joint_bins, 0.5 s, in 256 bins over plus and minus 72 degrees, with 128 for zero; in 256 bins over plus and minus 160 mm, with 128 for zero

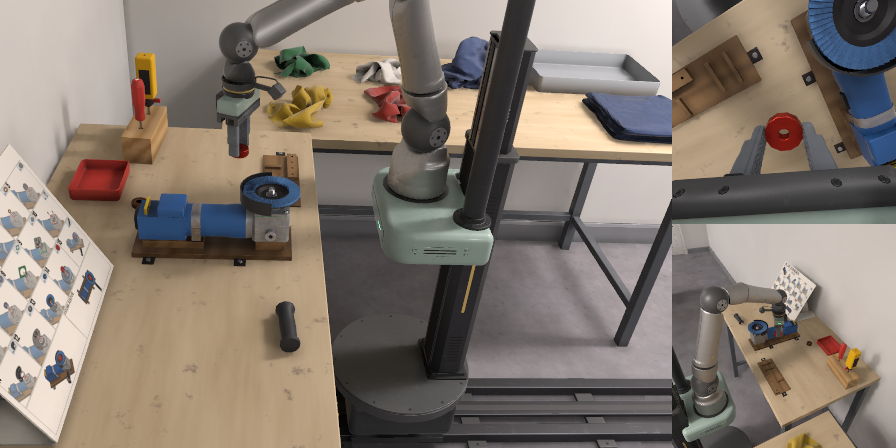R joints -24 13 -5 104 1 64 -139, 473 154 165, 0 0 -100, 38 93 0, 39. Torso joints 452. Camera 418 1464 847, -11 -83 -55, -99 7 8

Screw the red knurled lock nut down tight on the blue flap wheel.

118 126 145 128 124 130 97 0 128
